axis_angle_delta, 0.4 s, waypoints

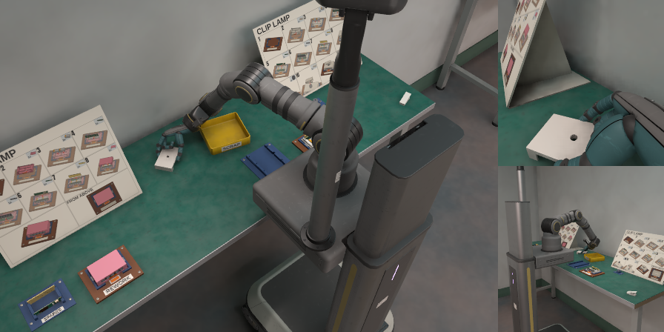R 519 261 19, -43 58 -69, 80 60 0, 35, tips 13 8 104, 13 73 106, 5 37 57. Base. Camera -496 701 1252, 51 -39 -77, -61 -79 -1

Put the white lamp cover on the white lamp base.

position: -0.6 -1.0 3.2; rotation: -0.04 -0.01 -1.00 0.5; gripper: 2.0; thumb: 0.1 1.1 -0.1; index: 0.1 -1.0 0.0; middle: 0.0 0.0 -0.2
base: 0.0 0.0 0.0
